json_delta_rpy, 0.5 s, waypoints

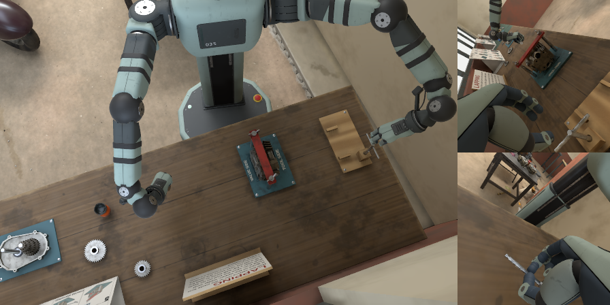R 509 -256 53, -2 0 -100, -91 41 2, 0, tips 15 31 90, 16 43 92, 5 38 52, -8 36 47. L 487 441 212, -1 0 -100, -17 99 0, 25, tips 12 -20 104, 20 -59 105, 5 -58 105, -9 -34 55. Base. Camera 834 -45 1335, -31 2 -95, 13 99 -2

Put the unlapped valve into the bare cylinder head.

{"right": {"position": {"x": -2.6, "y": 57.9, "z": -0.6}, "rotation": {"roll": 9.0, "pitch": 10.6, "yaw": -30.2}, "grip": 0.01, "thumb": {"thumb_x": 0.2, "thumb_y": 4.2, "thumb_z": -2.2}, "index": {"index_x": 0.7, "index_y": -3.7, "index_z": -2.2}, "middle": {"middle_x": 0.0, "middle_y": 0.0, "middle_z": -0.1}, "ring": {"ring_x": 0.0, "ring_y": 0.0, "ring_z": -0.1}}, "left": {"position": {"x": 0.2, "y": -0.1, "z": 0.0}, "rotation": {"roll": 0.1, "pitch": 0.0, "yaw": 0.0}, "grip": 0.31, "thumb": {"thumb_x": -0.2, "thumb_y": 0.0, "thumb_z": 0.0}, "index": {"index_x": -0.1, "index_y": -0.1, "index_z": -0.1}, "middle": {"middle_x": 0.2, "middle_y": -0.4, "middle_z": -0.1}, "ring": {"ring_x": 0.0, "ring_y": 0.0, "ring_z": 0.1}}, "base": {"forward": 0.0, "left": -0.1, "turn_left": 0.0}}
